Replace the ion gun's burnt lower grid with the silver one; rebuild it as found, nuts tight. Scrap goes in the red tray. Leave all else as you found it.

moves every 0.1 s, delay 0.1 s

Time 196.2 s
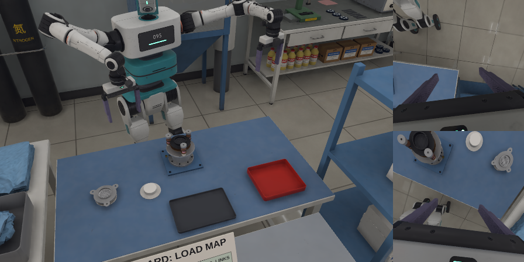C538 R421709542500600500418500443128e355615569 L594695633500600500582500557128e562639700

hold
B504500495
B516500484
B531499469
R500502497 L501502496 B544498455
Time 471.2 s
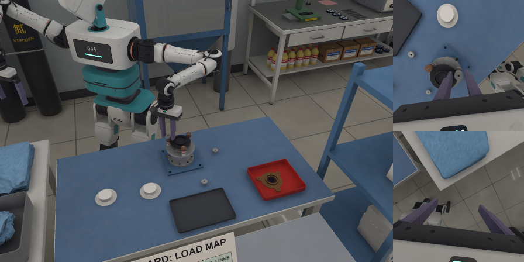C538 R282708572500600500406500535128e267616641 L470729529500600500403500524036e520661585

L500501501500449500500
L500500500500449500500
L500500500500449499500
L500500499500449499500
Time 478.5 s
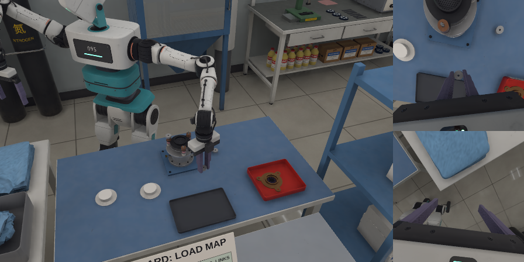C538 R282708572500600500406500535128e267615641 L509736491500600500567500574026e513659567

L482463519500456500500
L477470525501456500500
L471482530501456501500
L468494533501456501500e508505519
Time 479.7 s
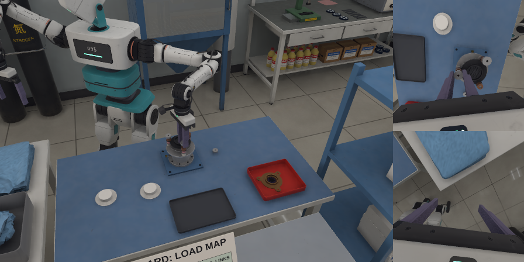C538 R282708572500600500406500535128e267616641 L487726513500600500447500585026e519662582

L500500500
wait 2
L500501500
L500502500
L500504500
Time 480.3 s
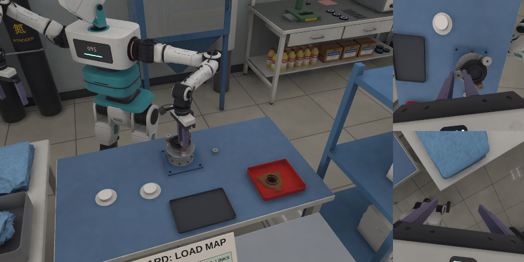C538 R282708572500600500406500535128e267616641 L487726513500600500447500585026e519662582

L500506500
L500506500
L500504500500504500500
L500502500500523500500
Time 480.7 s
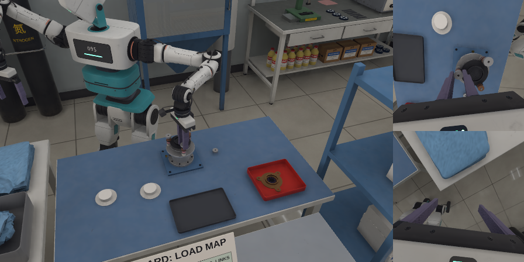C538 R282708572500600500406500535128e267616641 L487729513500600500450500586026e519661582

L500501500500544500500
L500501500501553500500
L500501500500554500500
L500501500500554500500
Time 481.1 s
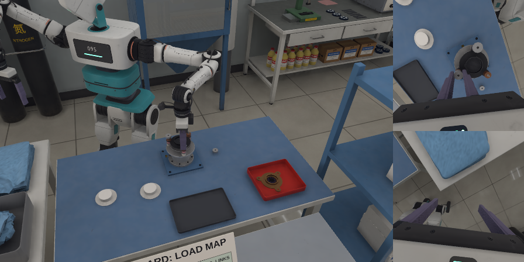C538 R282708572500600500406500535128e267616641 L487729513500600499521501598026e519661582

L500501500500555500500e499502499
L500501500500555500500
L500501500500555500500
L500501500500555500500
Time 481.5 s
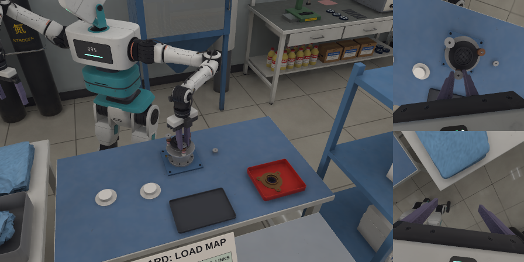C538 R282708572500600500406500535128e267616641 L487729513500600500586500550026e519661582

L500501500500555500500
L500501500500555500500
Re499500500 L500501500500555500500e500503500
L500501500500555500500
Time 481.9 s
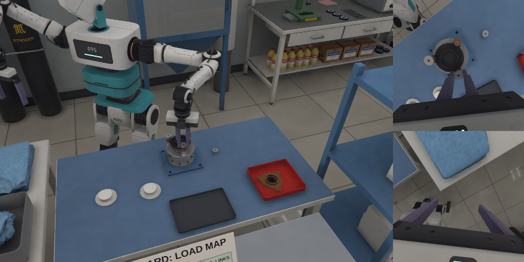C538 R282708572500600500406500535128e267616641 L487729513500600500595500469026e519661582

L500501500500554500500
L500501500500554500500
L500501500500555500500
L500501500500555500500
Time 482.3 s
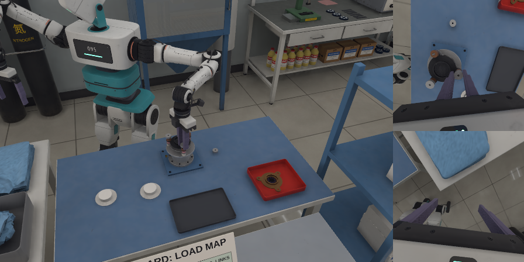C538 R282709572500600500406500535128e266616641 L487729513500600500541500409026e519661582

L500501500500555500500
L500501500500555500500
L500501500500555500500e500503501
Re502497499 L500501500500555500500
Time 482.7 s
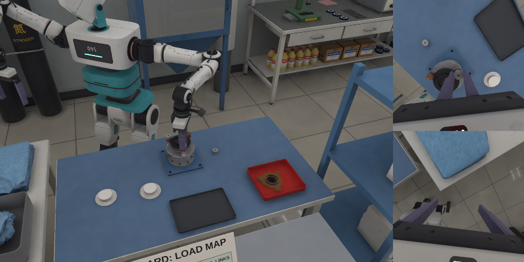C538 R282709572500600500406500535128e267617641 L487729513500600500460500408026e519661582

L500501500500555500500e499501501
L500501500500555500500
L500501500500555500500
L500501500500555500500
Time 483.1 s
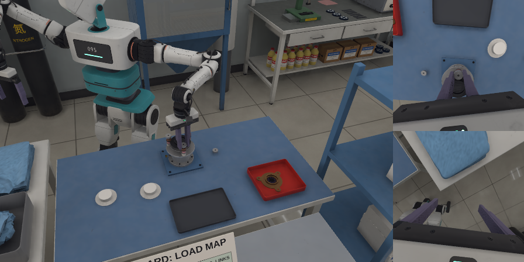C538 R282708572500600500406500535128e267616641 L487729513500600500405500469026e519661582

L500501500500551500500
L500501500500531500500
L500501500500511500500
hold
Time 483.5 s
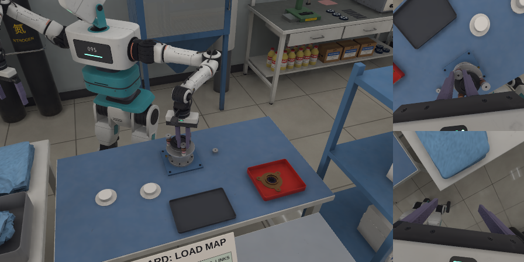C538 R282708572500600500406500535128e267616641 L487729513500600500401500517026e519661582

hold
L500501500500499500510
hold
hold
hold
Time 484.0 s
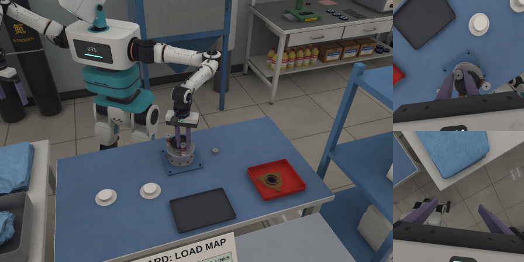C538 R282708572500600500406500535128e267616641 L487729513500600500401500517036e519661582

L500499500500496500500
L500499500500477500500
Re499500500 L500500500500456500500e500503500
L500500499500447500500
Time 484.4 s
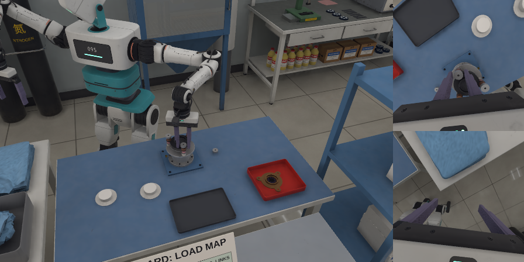C538 R282708572500600500406500535128e267616641 L487729514500600500400500493036e519661582

L500500499500445500500
L500501500500445500500
L500500500499446500500
L500499500500446500500
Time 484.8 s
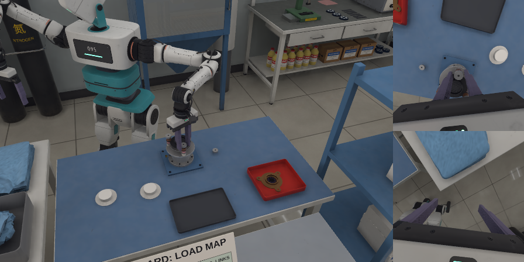C538 R282708572500600500406500535128e267616641 L487729513500600500438500421036e519661582

L500499500500445500500
L500500500500445500500e499502500
L500500500500445500500
L500500500500445500500
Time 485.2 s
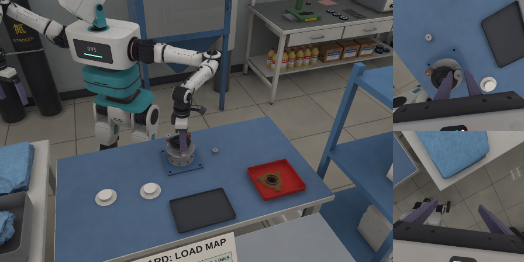C538 R282709572500600500406500535128e267616641 L487729513500600500517500401036e519661582

L500500500500445500500
L500500500500445500500
L500500500500446500500
Re499500500 L500500500500446500500e500503500
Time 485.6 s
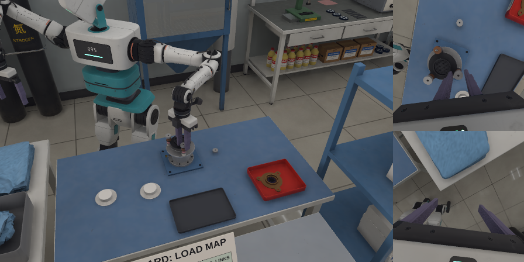C538 R282708572500600500406500535128e267616641 L487729513500600500585500447036e519661582

L500500500500445500500
L500500500500445500500
L500501501500445500500
L500500500500445501500
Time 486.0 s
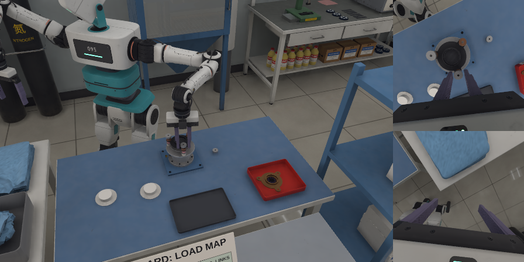C538 R282708572500600500406500535128e267616641 L488729513501600500596499527036e519661582

L500500500500446501500
L500500500500446500500
L500500500500445500500e499502500
L500500500500445500500
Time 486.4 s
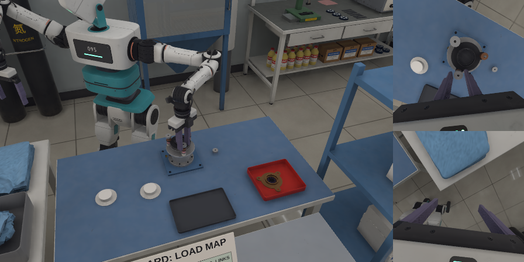C538 R282708572500600500406500535128e267616641 L487729513500600500545500590036e519661582

L500499500500449500500
L500499500500468500500
hold
hold
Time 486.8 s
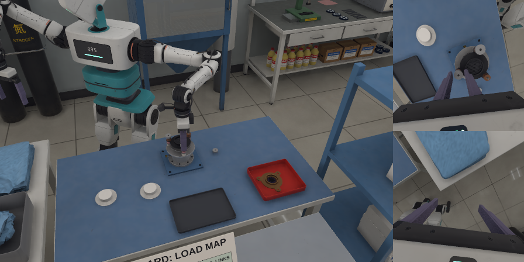C538 R282708572500600500406500535128e267617641 L487729513500600500486500599036e519661582

hold
L500500500500500500464
hold
hold
hold
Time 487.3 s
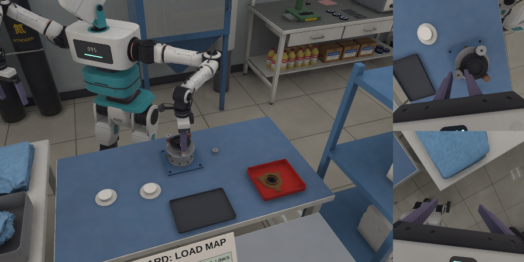C538 R282708572500600500406500535128e267617641 L487729513500600500486500599026e519661582

hold
hold
L500500500500513500500
L500501500500535500500
L500501500500550500500
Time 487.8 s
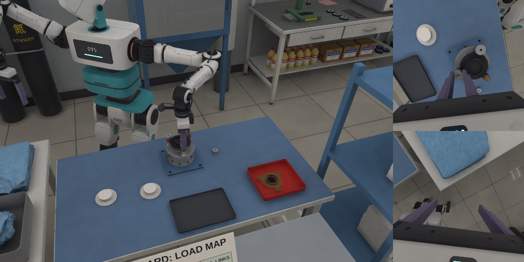C538 R282708572500600500406500535128e267617641 L487729513500600500502500600026e519661582

L500501500500554500500
Re499500500 L500501500500554500500e500503500
L500501500500555500500
L500501500500555500500
